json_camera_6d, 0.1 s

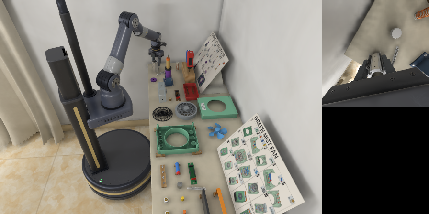R -34 -342 1760, 2 73 68, 84 36 -41, 41. Base. Camera 1764, -3 -73 -68
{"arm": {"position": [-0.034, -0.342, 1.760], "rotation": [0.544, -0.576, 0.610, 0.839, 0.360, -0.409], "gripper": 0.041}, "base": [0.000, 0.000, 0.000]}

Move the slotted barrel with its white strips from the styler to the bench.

{"arm": {"position": [-0.034, -0.341, 1.761], "rotation": [0.544, -0.580, 0.606, 0.839, 0.363, -0.406], "gripper": 0.062}, "base": [0.000, 0.000, 0.000]}
